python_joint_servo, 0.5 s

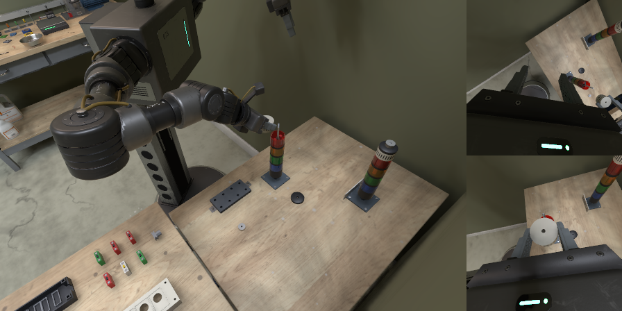R joints 114 61 -118 134 -32 -8 -77, 482 -202 329, 42 60 -68, 82 -57 0, 49. L joints 144 12 -115 112 -66 23 16, 507 111 483, 38 6 -92, 17 -99 1, 62. Torso joints 775. Base. Camera 599 -815 862, -24 63 -73, 96 27 -8
right.servo_j([1.991, 1.073, -2.051, 2.338, -0.559, -0.148, -1.344])
right.gripper.move(0.049)
left.servo_j([2.513, 0.208, -2.009, 1.946, -1.149, 0.395, 0.277])
left.gripper.move(0.062)
torso.move(0.775)
base.move(0.000, 0.000, 0.000)

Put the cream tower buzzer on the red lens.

right.servo_j([1.961, 0.912, -2.047, 2.254, -0.512, -0.187, -1.280])
right.gripper.move(0.043)
left.servo_j([2.515, 0.206, -2.007, 1.946, -1.150, 0.397, 0.279])
base.move(0.000, 0.000, 0.001)
